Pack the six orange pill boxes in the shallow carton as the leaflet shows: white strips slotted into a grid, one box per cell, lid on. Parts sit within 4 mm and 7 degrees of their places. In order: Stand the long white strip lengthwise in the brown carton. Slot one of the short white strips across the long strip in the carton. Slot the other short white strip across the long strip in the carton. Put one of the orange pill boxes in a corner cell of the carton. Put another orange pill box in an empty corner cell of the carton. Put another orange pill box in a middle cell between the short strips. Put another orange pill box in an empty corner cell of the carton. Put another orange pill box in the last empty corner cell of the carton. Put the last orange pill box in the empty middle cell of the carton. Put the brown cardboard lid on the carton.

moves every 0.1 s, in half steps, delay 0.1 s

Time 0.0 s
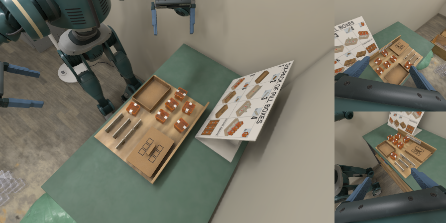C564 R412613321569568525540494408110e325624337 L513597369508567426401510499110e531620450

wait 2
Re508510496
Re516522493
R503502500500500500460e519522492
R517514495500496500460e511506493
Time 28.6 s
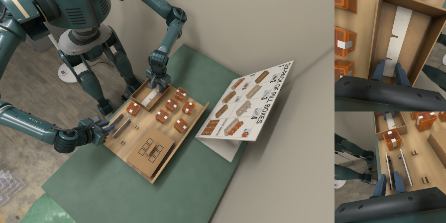C564 R452676317540573555581500441022e363619317 L501680369499600500419500559029e523632441

L500452500
L500452500
L500460500
L500476500
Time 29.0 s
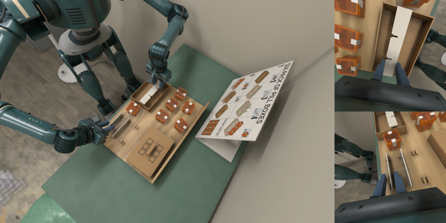C564 R452676317540573555581500441022e363619317 L501671369499600499419500559029e524628440

hold
hold
hold
hold
R497478495 L500480497497502497500e505478497
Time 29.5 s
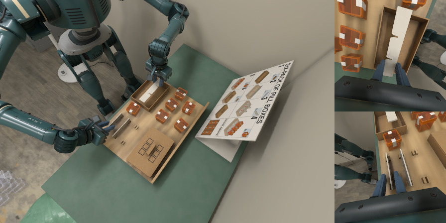C564 R452676317540573555581500441022e363619317 L501669369499600500419500559029e525628440

R496452489 L498460493495504493500e509460495
R508430491506504505500 L494462488488506486500e506464492
R521424499511506512500 L491476482485508480500
R544430512517508517500 L492482478482510478500
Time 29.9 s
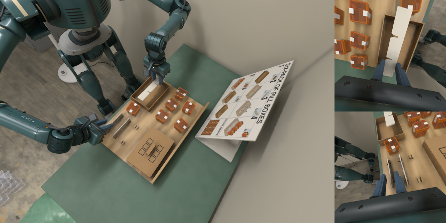C564 R453665316539572557580504440022e363616317 L500663367507600494422509562029e526622439

R559444522522510520504 L492484478482510478500
R564454529525512523500 L492484478482510478500
R563460530526512521500 L492486478482510478500
R562466535526514521500 L490484477481510479500
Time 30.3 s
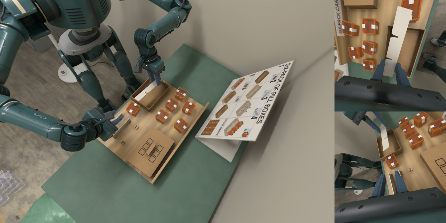C564 R466652321532567567571529436026e380613315 L498659362524595477431533564029e525619437

R561470536525514520500 L491484480481508479500
R558474539525514520500 L491484480479508478500
R555478540526514519500 L492484478479510478500
R551482541526514519500 L492484478479510481500
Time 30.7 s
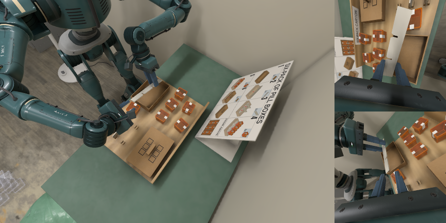C564 R479646330530558576559552438026e393613317 L496655357536585462442552562029e525617436

R549486542526514519500e541504513 L492486481479510481500
R544490538524512514500e534502512 L492486481481510482500
R533492529518510509500e525502507 L493488484483508486500
R521496519512508507500e515506504 L494492488488504490500
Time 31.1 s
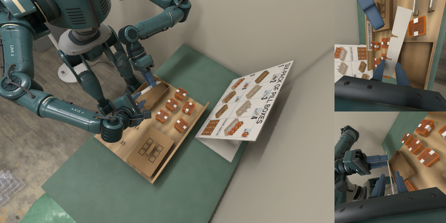C564 R488644338531547583547568444026e401614319 L495652353542574448453567557029e525617435

R511498512506506505500 L498494493492502494500
R506500505
hold
R500500500
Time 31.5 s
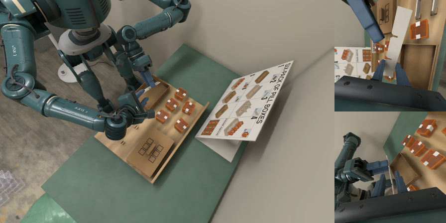C564 R489643339532546583544571444026e401614320 L494652353544571445456571555029e525617435

hold
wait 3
R500508513501498498500
R501516524
R502518530501498498500
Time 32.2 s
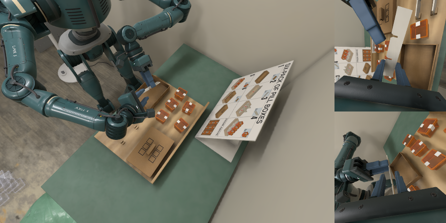C564 R489645342531545584545570445026e401615320 L494652353544571445456570555029e525617435

R500518528
R500516523501500498500
R500510516
R501504508
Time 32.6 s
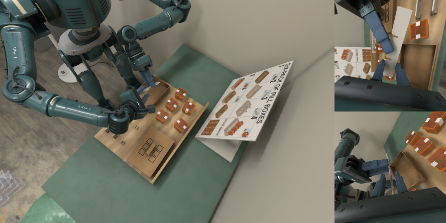C564 R490648347532544584546570446026e400618320 L494652353544571445456570555029e525617435

hold
hold
R500500497500500500474
hold
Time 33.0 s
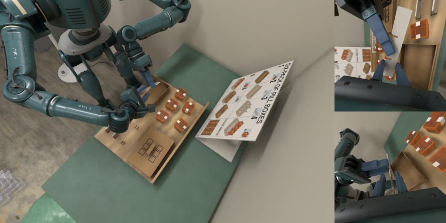C564 R490648347532544584546570446026e400618320 L494652353544571445456570555029e525617435

R500500500
hold
hold
hold
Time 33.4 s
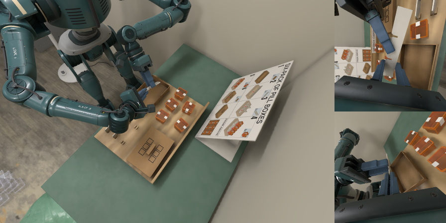C564 R490648347532544584546570446003e400618320 L494652353544571445456570555029e525617435

hold
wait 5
L500500500500500500519
hold
hold
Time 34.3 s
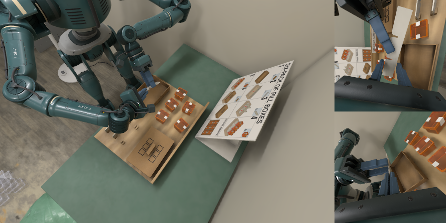C564 R490648347532544584546570446003e400618320 L494652353544571445456571555039e525617435

hold
hold
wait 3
L497490507
L487474523
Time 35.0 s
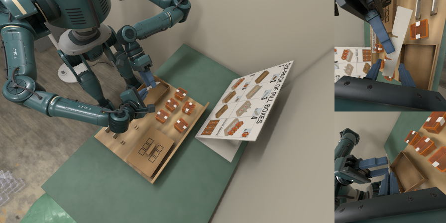C564 R490648347532544584546570446003e400618320 L494651353544571445456570555048e525617435

L481454536502500501500
L479436545503498505500
L491426537503496515500
L507428516506492525500
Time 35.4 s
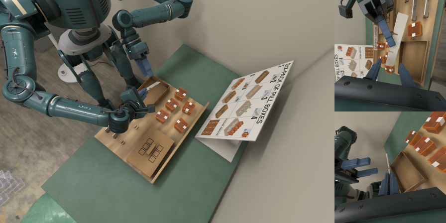C564 R490648347532544584546570446003e400618320 L491640361542573446453569556048e526613436

L520432501506490533500
L525436492504490537500
L528440487501488537500
L527444486500488536500
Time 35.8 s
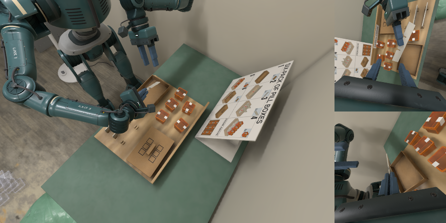C564 R490648347532544584546570446003e400618320 L496624360525584452432551553048e528607439

R500502503495498496500 L527444486498486534500
R504504508489496491500 L526446487495484535500
R506506515483492486500 L526446487494484533500
R508508522479490481500 L526448487492484532500
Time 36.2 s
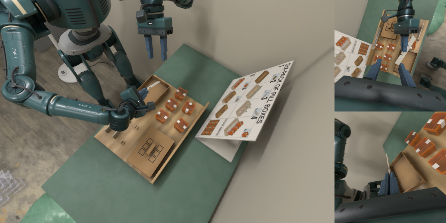C564 R490649349532548582551563442003e399617319 L501613357508587451416532544048e528604440

R508510525475490477500 L524448486489482532500
R508512525473490476500 L524450486488482531500
R510512526474488474500 L526450487486482530500
R510512526474488474500 L524452489486480530500
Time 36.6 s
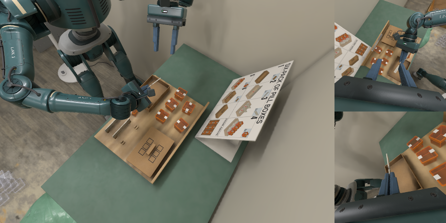C564 R492652354535557574566541437003e398616319 L507602354494583444406513530048e528603441

R508512525476490476500 L522456489487482526500
R508512525476490476500 L516464490489486520500
R508516525477490474500 L511478493493490512500
R508522525479490475500
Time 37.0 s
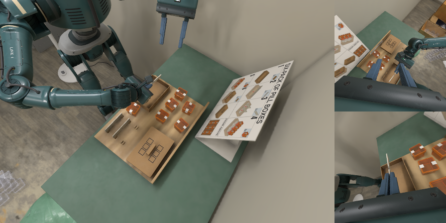C564 R494654359540562567575519437003e397616319 L510594352488577438402501520048e529602441

R506532521482492478500
R506542515487494484500
R502540507492496491500 L500500500
R502530504
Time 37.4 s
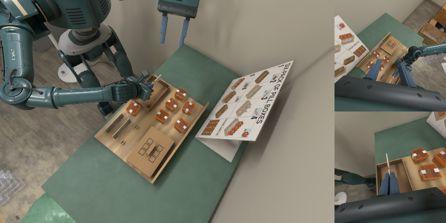C564 R495662363546564562580500440003e396621319 L510594352488577437402500518048e529602441

R499518502e502504501
Re498496499
hold
hold
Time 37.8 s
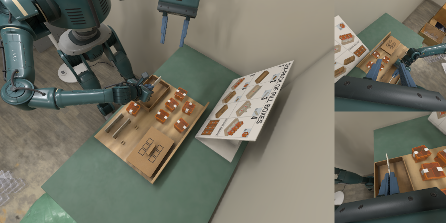C564 R495665363546564562580500440003e396621319 L510594352488577437402500518048e529602441

hold
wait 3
R502504504496500502500
R503506505493498505500
R502510504493498505500
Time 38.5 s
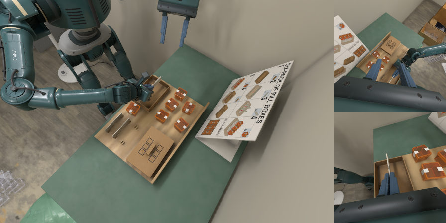C564 R496665364545566560581500441003e397620319 L510594352488577437402500519048e529602441

R502512501495500503500
R502510501
R502508504500500500500
R500510503505500497500
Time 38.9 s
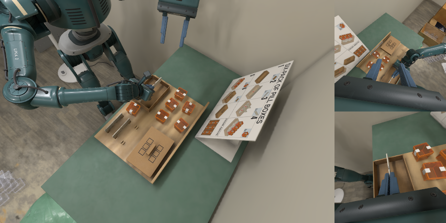C564 R496667364544568559581500441003e398620320 L510594352488577437402500519048e529602441

R498512499508500493500
R498520496507500495500
R498524499504500498500
R499526502
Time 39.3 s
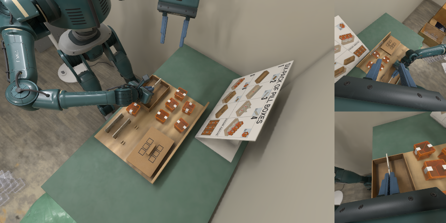C564 R496671364546564562581500441003e397625320 L510594352488577437402500519048e529602441

R500524500
R500516500
R500506500
hold
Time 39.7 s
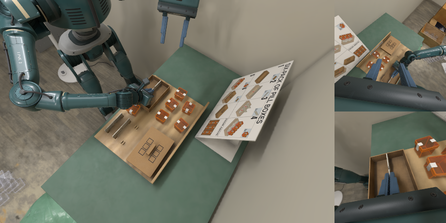C564 R496674364546564562581500441003e397626321 L510594352488577437402500518048e529602441

hold
hold
R500500500500500500520
hold
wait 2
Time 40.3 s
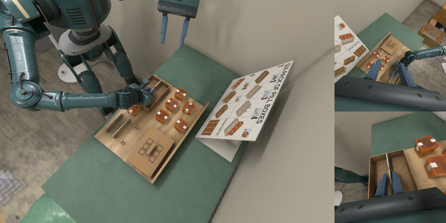C564 R496674364546564562581500441023e397626321 L510594352488577437402500518048e529602441

hold
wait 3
R493476492
R485452480
R467446458497500500500
